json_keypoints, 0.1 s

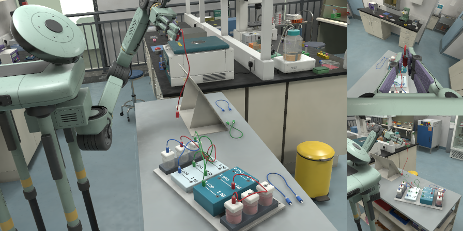R 581 -8 556, 29 -88 -37, -91 -37 19, 11. Base. Camera 427 -1152 750, 9 91 -41, 99 -14 -8
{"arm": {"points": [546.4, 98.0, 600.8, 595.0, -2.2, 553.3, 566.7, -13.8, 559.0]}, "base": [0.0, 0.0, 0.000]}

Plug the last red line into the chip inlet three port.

{"arm": {"points": [546.2, 97.9, 600.7, 593.8, -2.6, 553.6, 567.9, -13.3, 558.8]}, "base": [0.1, 0.0, 0.000]}
